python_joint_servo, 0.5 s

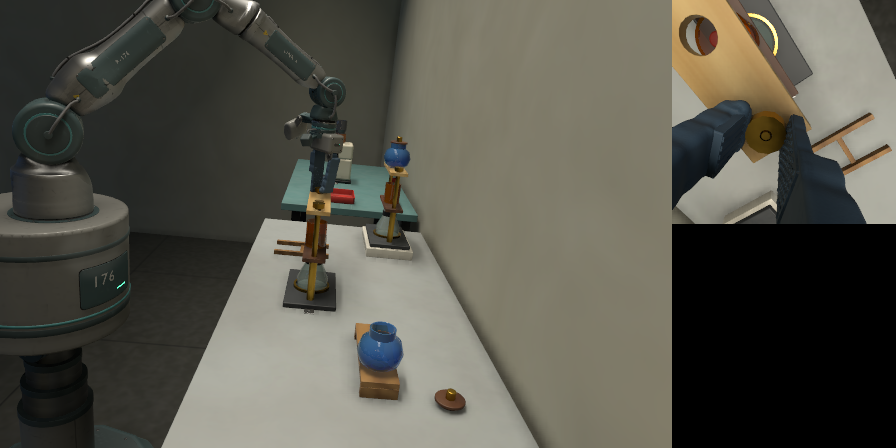R joints -42 38 85 0 57 -15, 486 413 259, -1 -1 -100, -84 54 1, 26. Torso joints 179. Base. Camera 886 -836 557, -25 92 -29, 95 29 10
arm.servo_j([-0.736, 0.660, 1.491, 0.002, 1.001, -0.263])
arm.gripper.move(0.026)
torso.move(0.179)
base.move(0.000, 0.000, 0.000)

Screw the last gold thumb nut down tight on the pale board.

arm.servo_j([-0.731, 0.685, 1.445, 0.001, 1.011, 0.889])
arm.gripper.move(0.014)
